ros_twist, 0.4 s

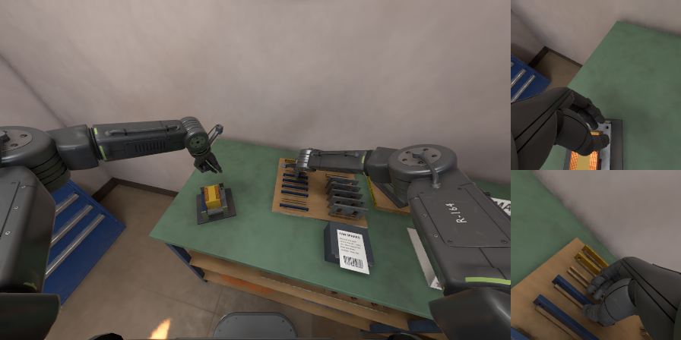R 666 -188 892, 2 -1 -100, 98 -20 2, 15, tips 12 26 105, 20 53 106, 6 53 105, -9 34 55, -18 33 50. L 576 140 1008, -10 -50 -86, -58 -67 46, 14, tips 13 -26 104, 20 -53 105, 5 -53 105, -8 -34 55, -18 -33 50. Base. Head 0 46. Camera 136 0 1464, 69 0 -72, 0 -100 0

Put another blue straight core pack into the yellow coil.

right_twist: {linear: {x: 0.001, y: 0.000, z: -0.017}, angular: {x: 0.00, y: 0.00, z: 0.00}}
right_gripper: {position: 0.014}
right_thumb: {thumb_x: 0.000, thumb_y: 0.000, thumb_z: 0.000}
right_index: {index_x: 0.000, index_y: 0.000, index_z: 0.000}
right_middle: {middle_x: 0.000, middle_y: 0.000, middle_z: 0.000}
right_ring: {ring_x: 0.000, ring_y: 0.000, ring_z: 0.000}
right_little: {little_x: 0.000, little_y: 0.000, little_z: 0.000}
left_twist: {linear: {x: 0.000, y: 0.000, z: 0.000}, angular: {x: 0.00, y: 0.00, z: 0.00}}
left_gripper: {position: 0.014}
left_thumb: {thumb_x: 0.000, thumb_y: 0.000, thumb_z: 0.000}
left_index: {index_x: 0.000, index_y: 0.000, index_z: 0.000}
left_middle: {middle_x: 0.000, middle_y: 0.000, middle_z: 0.000}
left_ring: {ring_x: 0.000, ring_y: 0.000, ring_z: 0.000}
left_little: {little_x: 0.000, little_y: 0.000, little_z: 0.000}
cmd_vel: {linear: {x: 0.000, y: 0.000}, angular: {z: 0.000}}
head: {pan: 0.00, tilt: 0.00}
